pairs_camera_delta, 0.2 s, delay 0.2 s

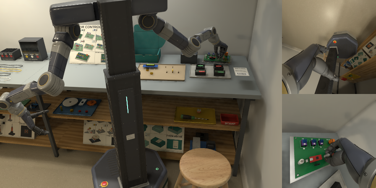R 566 -274 1814, 11 86 50, 85 -34 40, 7, tips 15 35 125, 24 58 125, 6 56 126, -10 43 56, -22 42 51. L -528 155 1394, 79 3 62, 2 -100 3, 96, tips 15 12 123, 21 -106 124, 4 -106 125, -13 -107 122, -28 -104 102. Base. Camera 1545, -6 -87 -50

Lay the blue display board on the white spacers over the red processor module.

R: position x=+0 y=+0 z=+0 grip=+35 thumb thumb_x=+0 thumb_y=-17 thumb_z=+0 index index_x=+0 index_y=+18 index_z=+0 middle middle_x=+0 middle_y=+20 middle_z=+0 ring ring_x=+0 ring_y=-2 ring_z=+6 little little_x=+0 little_y=-2 little_z=+6 | L: position x=+0 y=+0 z=+0 | base forward=+0 left=+0 turn_left=+0.0
